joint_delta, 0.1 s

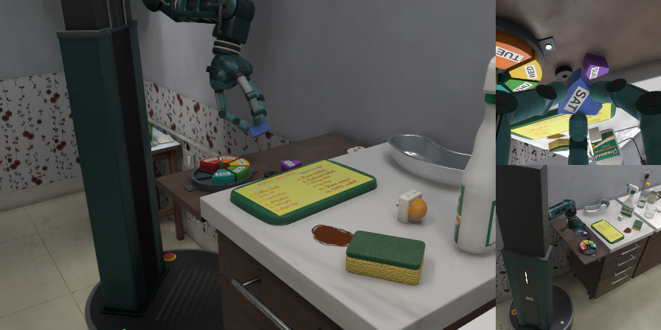R joints 34 -12 102 -22 -90 -31, 309 -204 71, 46 -29 -84, 89 13 44, 27, tips 0 -21 153, 18 10 153, -21 12 153. Torso joints 837. Base. Camera 510 -1241 391, -19 91 -37, 98 19 -4

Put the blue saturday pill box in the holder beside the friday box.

R591512477378604227485t500505498i493495497m506496498 B500500500
